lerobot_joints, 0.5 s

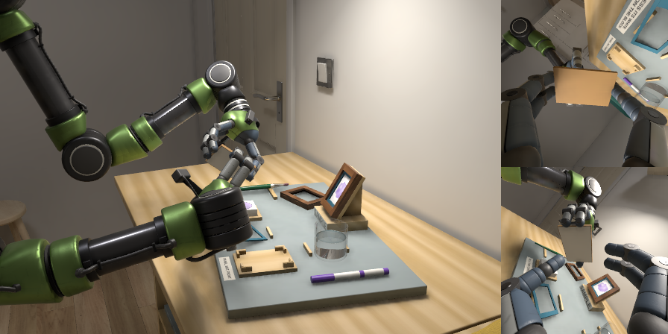R joints -4 -1 103 72 -95 -37, 494 36 1032, 35 91 21, 56 -38 74, 54, tips 0 -36 133, 12 35 135, -12 34 135. L joints 8 14 106 44 -102 -132, 508 92 1030, -31 -85 -42, 79 1 -61, 78, tips 0 47 145, 12 -48 147, -12 -48 147. Torso joints 639. Base. Camera 384 -812 1310, 17 94 -30, 98 -18 -2
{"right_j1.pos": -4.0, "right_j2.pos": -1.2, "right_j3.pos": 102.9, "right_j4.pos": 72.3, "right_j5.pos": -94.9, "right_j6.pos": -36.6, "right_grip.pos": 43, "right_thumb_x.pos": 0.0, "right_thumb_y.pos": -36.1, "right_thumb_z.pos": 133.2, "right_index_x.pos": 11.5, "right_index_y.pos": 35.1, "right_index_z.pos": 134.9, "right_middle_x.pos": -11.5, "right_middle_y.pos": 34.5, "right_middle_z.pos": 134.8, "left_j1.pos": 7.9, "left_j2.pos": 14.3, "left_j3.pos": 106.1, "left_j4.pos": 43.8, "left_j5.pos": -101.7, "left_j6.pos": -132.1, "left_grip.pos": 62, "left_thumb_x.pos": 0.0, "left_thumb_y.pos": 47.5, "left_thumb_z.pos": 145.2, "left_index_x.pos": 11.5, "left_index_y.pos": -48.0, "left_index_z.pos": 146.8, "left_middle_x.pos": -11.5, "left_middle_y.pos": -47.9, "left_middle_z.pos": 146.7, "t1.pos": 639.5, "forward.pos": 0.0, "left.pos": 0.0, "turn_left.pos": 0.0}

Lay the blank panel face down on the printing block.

{"right_j1.pos": -2.8, "right_j2.pos": -1.8, "right_j3.pos": 103.2, "right_j4.pos": 72.5, "right_j5.pos": -95.9, "right_j6.pos": -37.2, "right_grip.pos": 42, "right_thumb_x.pos": 0.0, "right_thumb_y.pos": -36.0, "right_thumb_z.pos": 133.2, "right_index_x.pos": 11.5, "right_index_y.pos": 34.7, "right_index_z.pos": 134.9, "right_middle_x.pos": -11.5, "right_middle_y.pos": 34.4, "right_middle_z.pos": 134.7, "left_j1.pos": 3.1, "left_j2.pos": 14.9, "left_j3.pos": 112.2, "left_j4.pos": 20.0, "left_j5.pos": -103.4, "left_j6.pos": -138.6, "left_grip.pos": 50, "left_thumb_x.pos": 0.0, "left_thumb_y.pos": 28.3, "left_thumb_z.pos": 143.4, "left_index_x.pos": 11.5, "left_index_y.pos": -33.0, "left_index_z.pos": 145.9, "left_middle_x.pos": -11.5, "left_middle_y.pos": -32.2, "left_middle_z.pos": 145.8, "t1.pos": 639.5, "forward.pos": 0.0, "left.pos": 0.0, "turn_left.pos": 0.0}
